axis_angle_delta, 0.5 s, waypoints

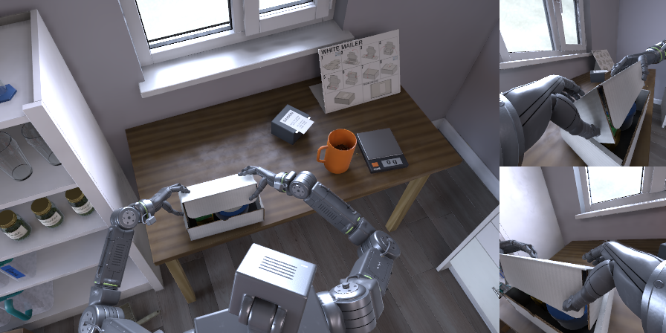R 574 -90 152, 1 82 -58, 98 10 15, 81, tips 12 -8 103, 17 86 105, 3 89 105, -11 90 102, -24 88 86. L 576 124 141, -9 -70 -71, -83 45 -33, 62, tips 13 -2 105, 18 -77 105, 4 -77 106, -10 -77 102, -23 -78 91. Base. Camera -112 46 1261, 56 -12 -82, -26 -96 -3

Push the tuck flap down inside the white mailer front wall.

right position: 0.0 0.0 -0.2; rotation: 0.19 -0.98 0.08 0.4; thumb: 0.0 0.2 0.0; index: 0.0 0.2 -0.1; middle: 0.0 0.0 0.0; ring: 0.0 -0.1 0.0; little: 0.0 0.0 0.0
left position: -0.1 0.0 -0.1; rotation: 0.56 -0.36 -0.75 0.7; gripper: 6.0; thumb: 0.0 0.0 0.0; index: 0.0 0.0 -0.1; middle: 0.0 0.4 -0.1; ring: 0.0 0.1 -0.1; little: 0.0 0.0 0.0
base: 0.0 0.0 0.0
